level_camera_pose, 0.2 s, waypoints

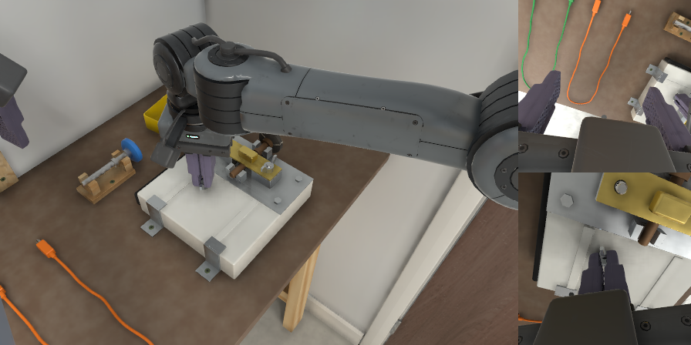R -75 492 422, -1 100 0, 99 1 -14, 6. L -259 290 253, -9 99 5, 44 0 90, 94. Camera 1412, 2 75 66, 100 -2 0
R481623355499600500599501486006 L435572313491599505544500590094

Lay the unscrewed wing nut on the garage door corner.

R481623356499600500599501486038
